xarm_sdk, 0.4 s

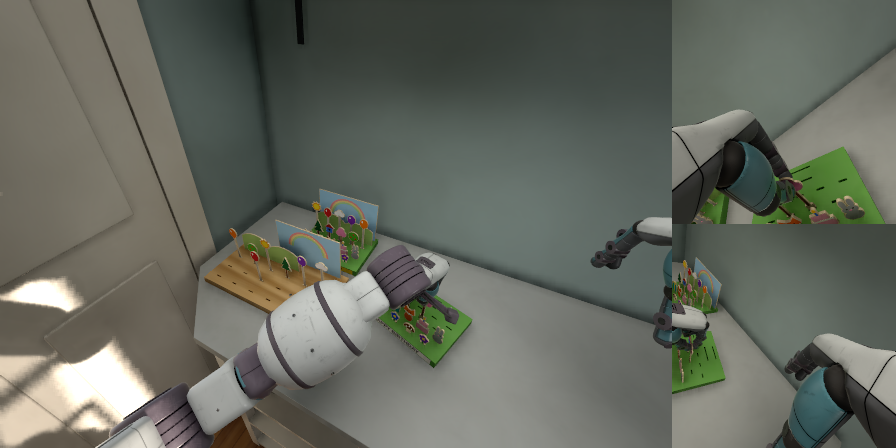R 546 -391 323, 0 0 -100, 100 0 0, 119, tips 21 -14 152, 30 130 154, 6 130 155. L 686 -140 107, 19 -9 -98, -86 47 -21, 0, tips 22 -48 153, 26 -65 155, 9 -56 79. Base. Head 7 37. Camera 187 11 685, 79 10 -61, 13 -99 0
right.set_servo_cartesian([546.0, -390.9, 323.1, 180.0, 0.0, 90.0])
right.set_gripper_position(850)
right.move_thumb(21.3, -13.5, 151.9)
right.move_index(30.0, 129.6, 153.6)
right.move_middle(5.7, 130.2, 154.5)
left.set_servo_cartesian([686.3, -139.6, 107.2, -167.8, 1.0, -118.8])
left.set_gripper_position(0)
left.move_thumb(22.1, -47.6, 152.5)
left.move_index(25.5, -65.4, 154.7)
left.move_middle(8.6, -55.8, 79.1)
base.move(0.0, 0.0, 0.0)
head.move(7.3, 37.4)

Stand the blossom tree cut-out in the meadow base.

right.set_servo_cartesian([546.0, -391.0, 323.0, 180.0, 0.0, 90.0])
left.set_servo_cartesian([686.7, -140.3, 98.3, -167.5, 0.6, -119.2])
left.move_thumb(24.5, -59.4, 148.6)
left.move_index(26.9, -54.9, 150.6)
left.move_middle(8.6, -55.1, 79.7)
